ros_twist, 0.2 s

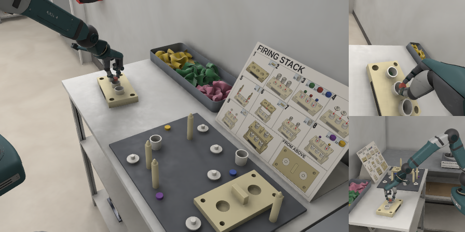R 610 51 72, 1 0 -100, 100 6 1, 7, tips 15 30 125, 15 60 126, 6 44 64. Base. Camera -92 -845 688, 62 52 -59, 65 -76 0

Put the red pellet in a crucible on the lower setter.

twist: {linear: {x: 0.003, y: 0.000, z: 0.000}, angular: {x: 0.01, y: 0.01, z: 0.01}}
gripper: {position: 0.000}
thumb: {thumb_x: 0.000, thumb_y: 0.000, thumb_z: 0.000}
index: {index_x: 0.000, index_y: 0.000, index_z: 0.000}
middle: {middle_x: 0.000, middle_y: 0.000, middle_z: 0.000}
cmd_vel: {linear: {x: 0.000, y: 0.000}, angular: {z: 0.00}}
